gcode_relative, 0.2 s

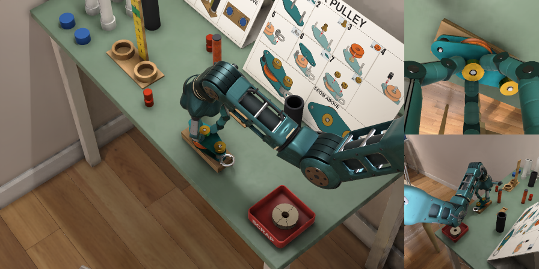R 603 73 65, 0 0 -100, -99 13 0, 22, tips 0 -18 151, 17 10 152, -17 10 152. Base. Camera -105 724 1316, 45 -41 -80, -70 -71 -3

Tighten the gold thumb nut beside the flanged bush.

G91 G1 X0.4 Y-0.1 Z-0.1 A0.1 B-0.3 C-13.0 S6.9
M100 (thumb) 0.0 -2.7 2.0
M100 (index) 3.3 1.8 1.8
M100 (middle) -2.4 1.7 1.4
